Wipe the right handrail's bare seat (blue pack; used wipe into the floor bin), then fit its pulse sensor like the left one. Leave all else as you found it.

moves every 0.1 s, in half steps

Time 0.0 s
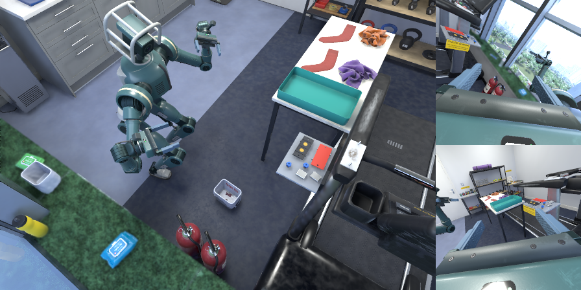C556 R447716405588508546547496412110e384781406 L481716539517506402407467482110e470787605

hold
B501500498
B502499494
B504498487
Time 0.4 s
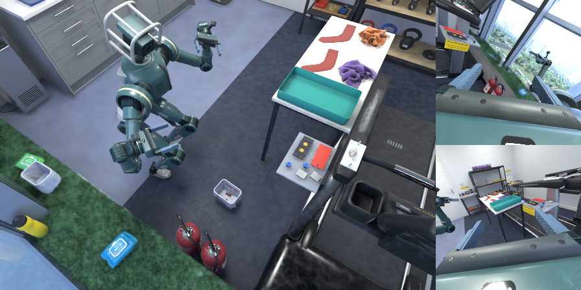C556 R446716404589508545546496411110e384781405 L481716538516506402407467483110e470787604

B506497480
B509497473
B511496467
B513495461
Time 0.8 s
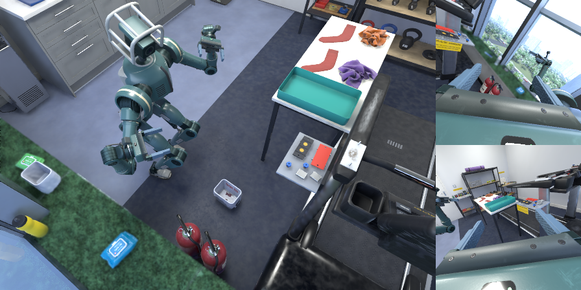C556 R439716397592508538538496408110e378781404 L485716527508506401406467491110e479787595

B514493455
B516492450
B518492444
B520491438
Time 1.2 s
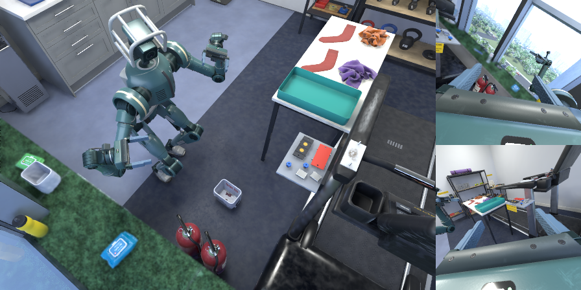C556 R423716385597508523523496403110e365781401 L489716507492506401406467505110e493787576

B521490434
B522490430
B523490427
B524489423
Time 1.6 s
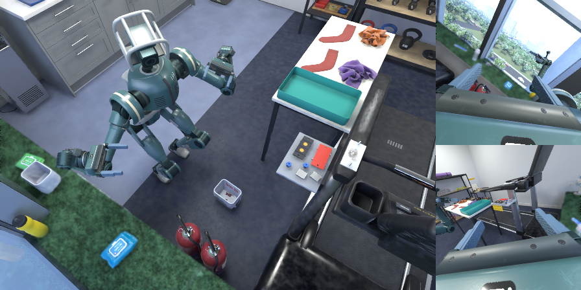C556 R400716374600508502502496400110e346781402 L489716478471506404409467525110e507787547

B525488421
B526487418
B526487417
B527487414
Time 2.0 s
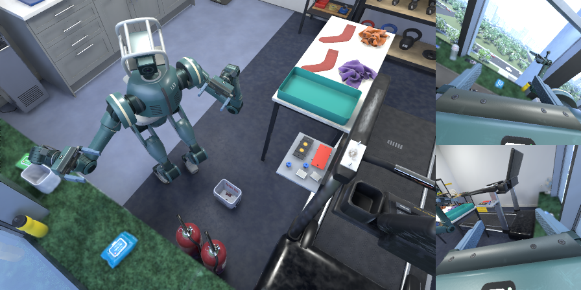C556 R370716366597508478478496403110e325781407 L482716446449506414418467546110e516787508

B527487414
B528486412
B528486412
B527487415
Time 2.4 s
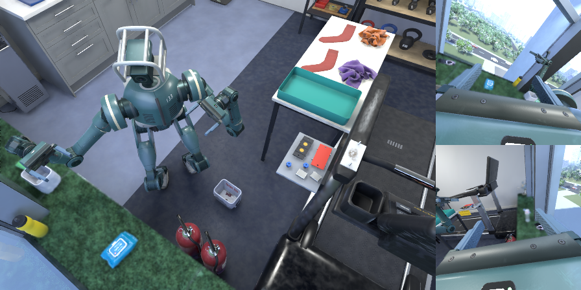C556 R338716367588508454454496411110e305781417 L467716415429506430432467566110e515787467

B526487415
B525488418
B525488419
B525488421
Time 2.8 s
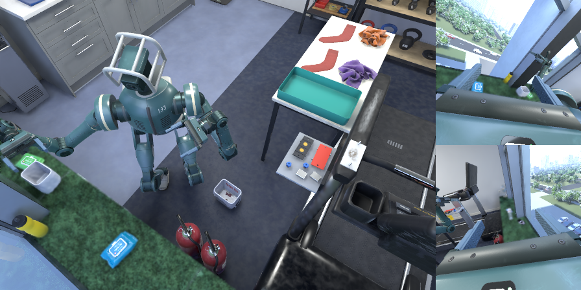C556 R308716376574508433434496425110e288781433 L445716391414506450450467580110e505787429

B524489425
B523490429
B521490432
B520490437
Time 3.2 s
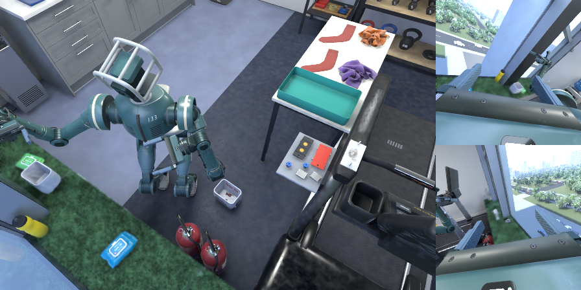C556 R285716388559508419419496441110e277781448 L422716375405506469468467589110e488787398

B519491442
B517493447
B515494452
B513494458
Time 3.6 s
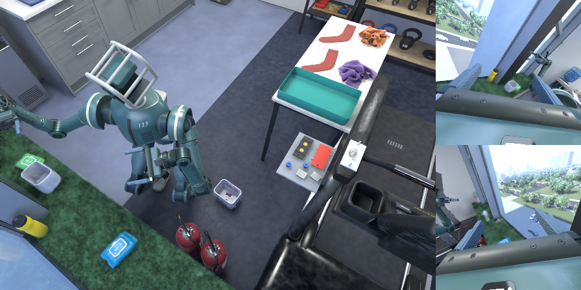C556 R270716400546508411411496454110e272781462 L404716366402506483482467593110e472787378

B511495465
B509496471
B508497478
B506498484
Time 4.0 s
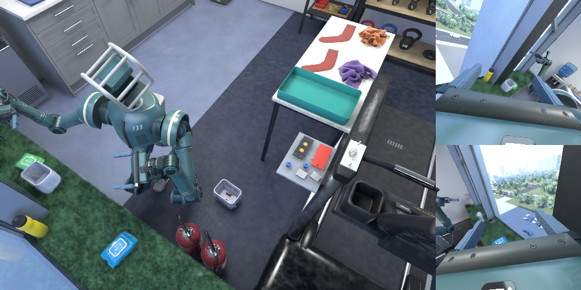C556 R263716407539508408408496461110e269781469 L394716362401506491490467594110e461787368

B503499490
hold
hold
hold
hold
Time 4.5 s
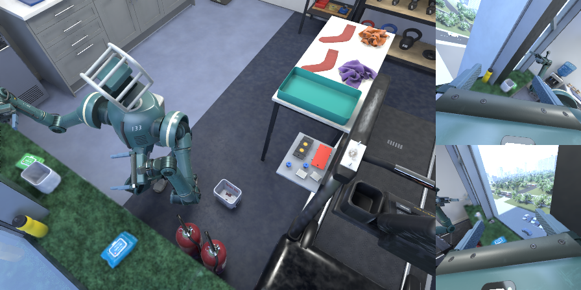C556 R262716408538508408408496462110e269781471 L392716362401506492491467594110e459787367

hold
R500502500 L500502500
R500510500e500510500 L500510500e500510500
R500524500e500524500 L500524500e500524500
R500540500e500538500 L500540500e500540500
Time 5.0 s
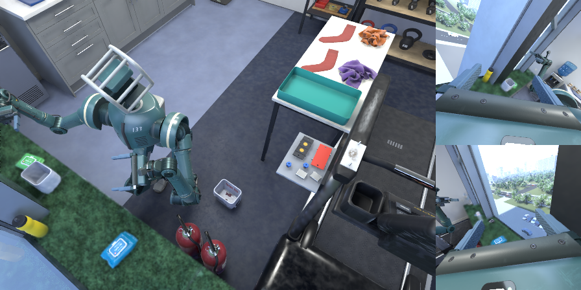C556 R262720408538508408408496462110e269783471 L392720362401507492491467594110e459790367

R500550500e503548499 L500550500e500550504
R500552500e504550498 L500552500e501552505
R500548500e503548499 L500548500e501548505
R500542500e500542500 L500542500e502542501
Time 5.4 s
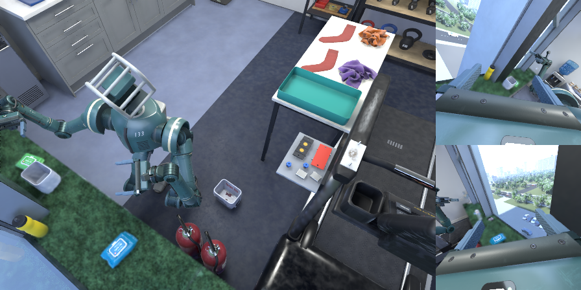C556 R262731408537508408408496462110e270794471 L392731362401506492491467594110e459801368

R500540500e499540502 L500540500e499540497
R500542500e500542500 L500542500e498542499
R500538500e498540499 L500538500e499538497
R500540500e500540500 L500542500e500540500
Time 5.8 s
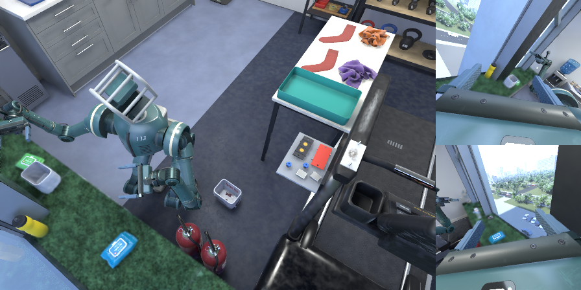C556 R262739408538508408408496462110e270803471 L392739362400506492491467594110e459809368

R500540500e499540502 L500540500e501540498
R500528500e495530501 L500528500e499528490
R500512500e495514501 L500512500e499512490
hold
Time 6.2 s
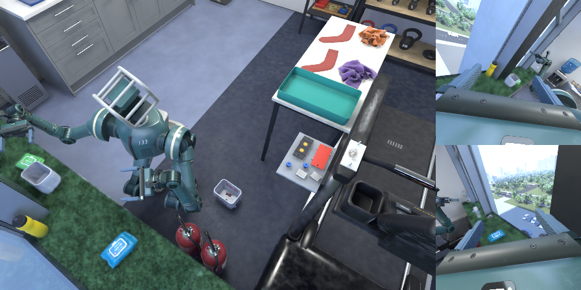C556 R262744408538508408408496462110e269809471 L392744362400506492491467594110e459816367

hold
hold
hold
R507506488502502501500 L496516495498504496460
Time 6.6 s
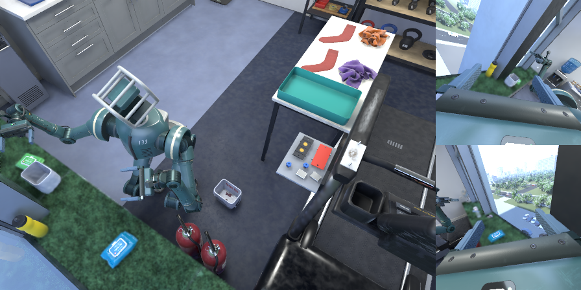C556 R263744408537508408407496462110e269809471 L392745362400507493491467594110e459815367

R516512470503504499500 L489536487494508491460
R527522444505508499500 L482562475490514485460
R536528426507512497500 L478584468487520478460e498528520
R544532417508514498500 L473596463486524477460e496524519
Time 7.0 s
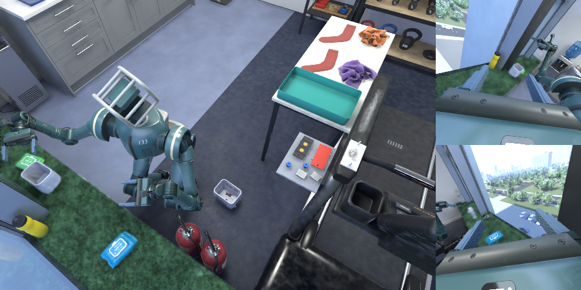C556 R269749395531512406405499468110e270811471 L388759356402519503499475597077e459820370

R547534411508514498500 L473602460482524475460e496518514
R547534407508514498500 L474606458482524472464e498510508
R546534409508514498500 L474604458483524474500
R549536411508516498500 L474604458483524474500
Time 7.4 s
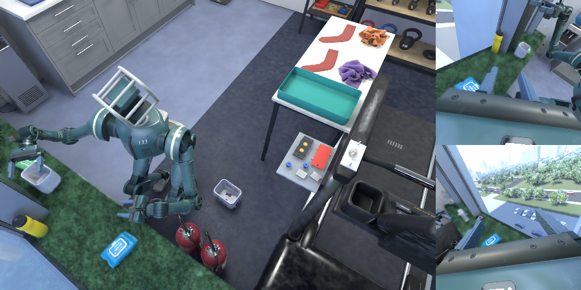C556 R279757376522518404402502478110e269810470 L382780347409537517513486598041e458822372

R552540414510516499500e485474486 L475604457482524472500
R557548425510518499500 L477604458482524472500
R559554433511518497500 L477604458483524474500e481488486
R564562441511518497500 L477604458483526474500e485480479
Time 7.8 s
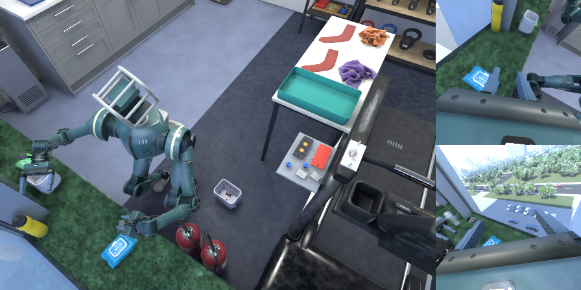C556 R291767361510525404400504491110e267805466 L377803338422556527528494596037e456820370

R565564443511520497500e514520427 L476602455482526475500e489470475
R566566444511520497500e529536410 L480602453481524474500
R568564445512520496500 L480602453482524472500
R568566450511520497500 L479600454482524472500
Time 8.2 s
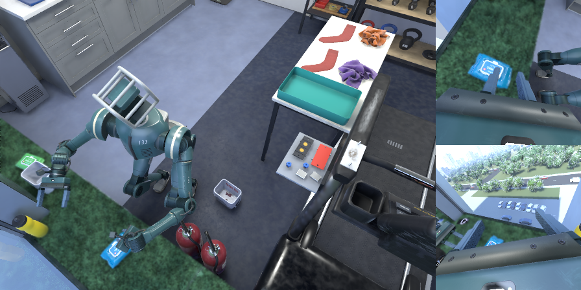C556 R306781349496533406400507506110e272811448 L372824328440574531545499589037e451814365

R565564455511518497500 L480596455482524475500
R555556468510516499500 L482580464486520480500
R546548481508512498500 L485562470489514484500
R542540488507510500500e510494471 L489548475489510487500
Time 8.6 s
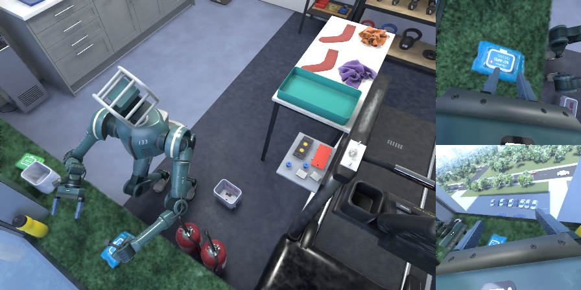C556 R317793343487539409402507517110e282818435 L369840320455584531557500582037e440808361

R542540488507510500500e464434474 L492542479490510489500
R538542491507510500500e446392470 L493530484492508493500
R535544496508510498500e458390465 L495522490496506495500
R535546496507510497500e485404456 L495518490496504495500
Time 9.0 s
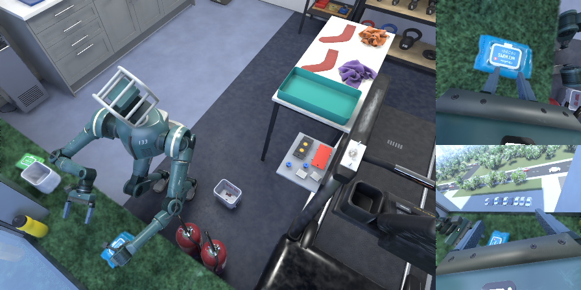C556 R326801341480543412403506525110e275801428 L367847317462588530561500579037e435805360

R546558493509514496500e512424437 L497514493498502496500
R563572492512516496500e542450420
R572578492514518497500e566476414
R575582496514520497500e578500421
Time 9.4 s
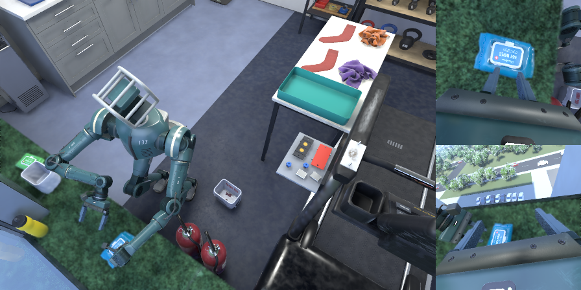C556 R338816340470550419408506538110e282789412 L367848317463588529562500579037e433804360

R576584502514518497500e584498427
R576584506514518497500e590494433
R571580506513518498500e593488439
R573580507513518498500e600490446
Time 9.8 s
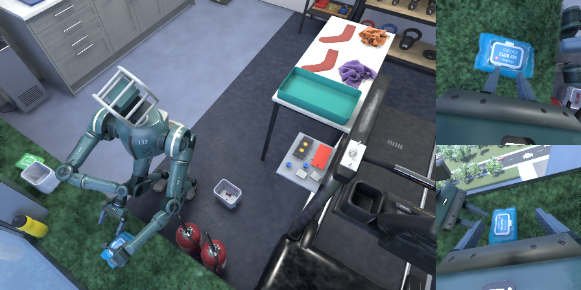C556 R354834341460558429414503551110e301788398 L367848317463588529562500579037e433804360

R572580509511518497500e602490454
R569576509512518496500e601492465
R554560507509514496500e584492476
R539542505507510497500e560488485
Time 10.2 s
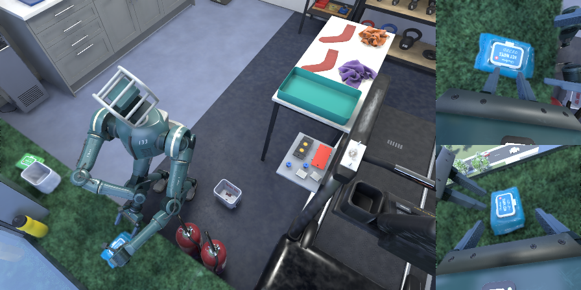C556 R367848342453563438421501561110e322787390 L367848317463588529562500579037e433804360

R520522502e533490492
R509508501503502499500e513500498
Re502504501
R500500500
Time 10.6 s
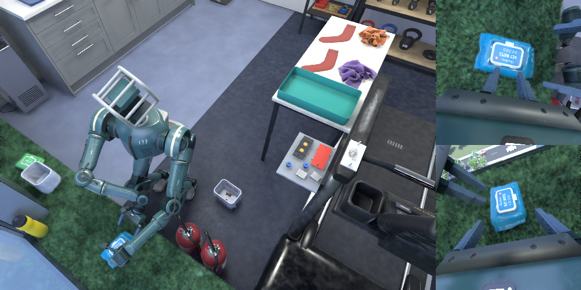C556 R369850342452564440422500562110e326786389 L367848317463588529562500579037e433804360

hold
hold
hold
R495510490 L486504508498500496500
R489524479 L471510517494500494500
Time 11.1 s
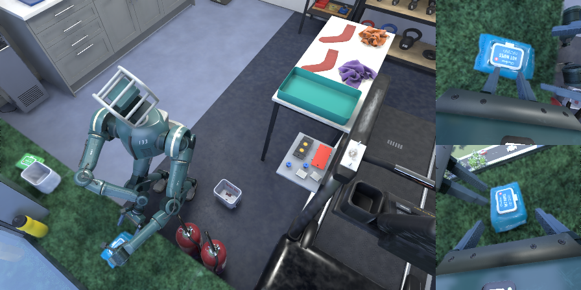C556 R368851341453564440421500562110e326786389 L365848318464589528562500579037e432804360

R479544466499498502500 L451516531492500490500
R475556457 L438522540489500487500
R475558459497500501500 L432526543488500486500
R480550467497500501500 L438528540488500486500
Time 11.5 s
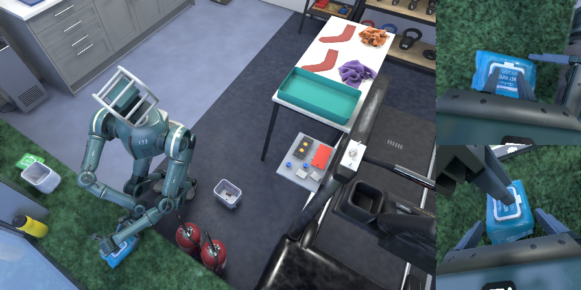C556 R363862333452563439421500562110e327792390 L352853326473594521562500579037e425806363

R486538480 L456530530492500490500
R493526489500498500492 L472528518494500494500
R496514495 L490526505e486512512
R498508499 L497522501
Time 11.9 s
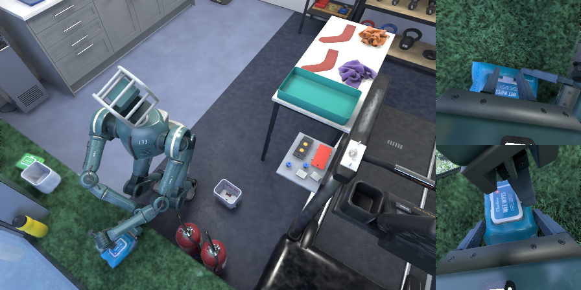C556 R361867331453563438421500561102e328795391 L347859329477596518561500579037e419807366

R498504499500500500492 L500516500
R500502500 L500508500
R500502500500500500492
hold
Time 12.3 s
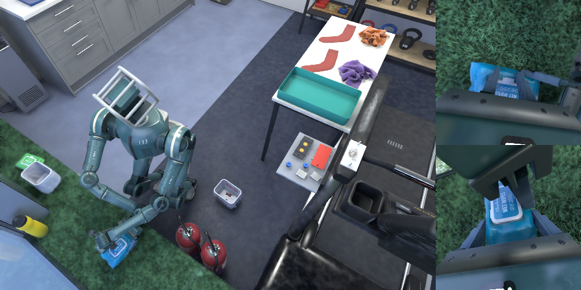C556 R361867331452562438421500561094e328795391 L347861329477596518561500579037e418808367

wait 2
R500502500501500498516 L500492500
R500500500 L503480499
R502490501 L511466490502500504500
R505476503 L524458480504500505500
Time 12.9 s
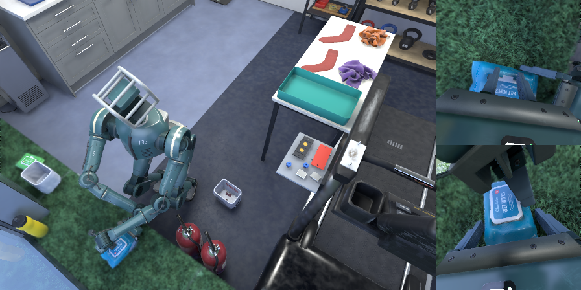C556 R361867331453563438421500561110e327795391 L348857329476595518562500579037e420807365

R506456506 L545458464508498510500
R506442509 L559464454511500513500
R507434511e489456491 L569472448512500514500
R507436511 L565476451511500513500
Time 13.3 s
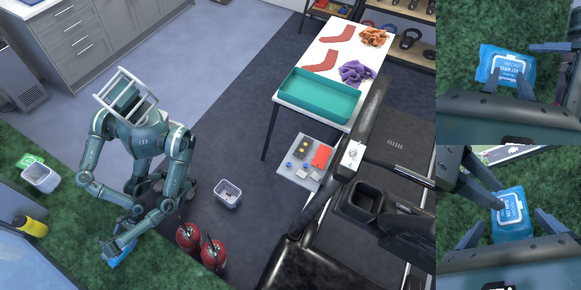C556 R363855332453563438421500561110e325788390 L360849320468591525561500579037e428804361

R506452509 L549482462508500510500
R504468505 L534488474506500506500
R502484501 L517496487
L506500494502500501500
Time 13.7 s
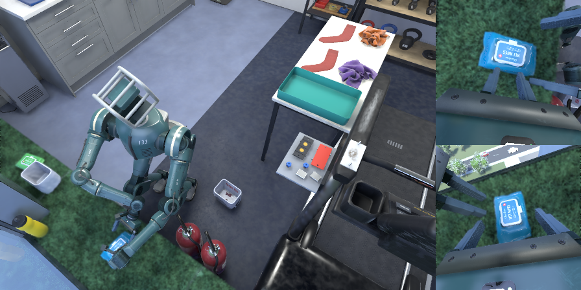C556 R364848334453563438421500561110e324783389 L368846314463588528561500579037e431801359

hold
hold
hold
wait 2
R500514500 L488504509497500498500
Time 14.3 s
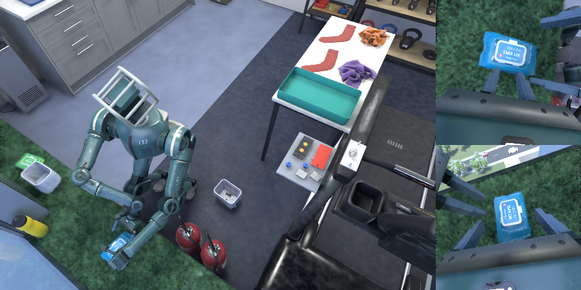C556 R364848333453563438421500561110e324783389 L368846313463588529561500579037e431801359

R498532499 L473510521496500495500
R496554495 L452520536492500490500
R495568492 L438526549489500487500
R494568491 L429532555488500486500
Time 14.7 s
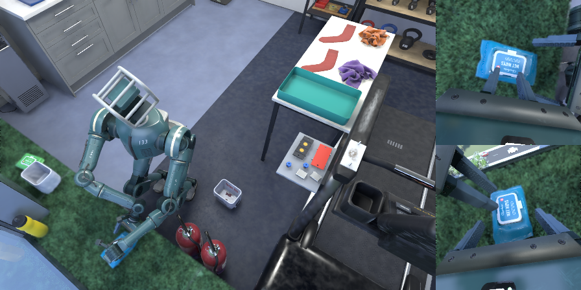C556 R363858333453563439421500561110e326790390 L359850320469592524561500579037e427804361

R492556490500500500492 L434532551488500486500e453516523
R492538490 L452532536492500490500e459514522
R495524492500500500492 L469532524494500494500
R498510496500500500492 L487528511
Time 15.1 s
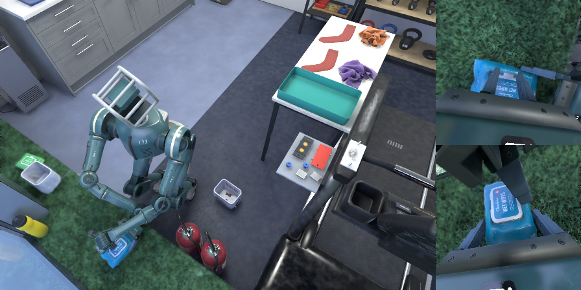C556 R361867331452563439421500561098e328795391 L348857329476595518561500579037e419807366

R500504500500500500492 L495522504
R500502500500500500492 L500516500
L500510500
R500502500500500500492
